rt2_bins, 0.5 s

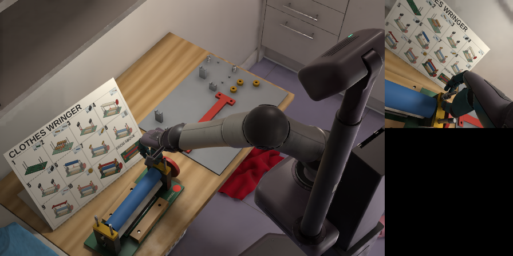R 448 312 141, 6 -2 -100, 99 15 5, 25, tips 15 27 124, 24 67 126, 6 67 125, -10 41 61, -22 40 55. Base. Camera -411 837 1534, 49 -39 -78, -62 -78 0

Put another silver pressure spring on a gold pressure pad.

0 130 126 148 128 128 128 189 128 128 128 128 128 128 128 128 128 128 128 130 128 128 131 128 128 128
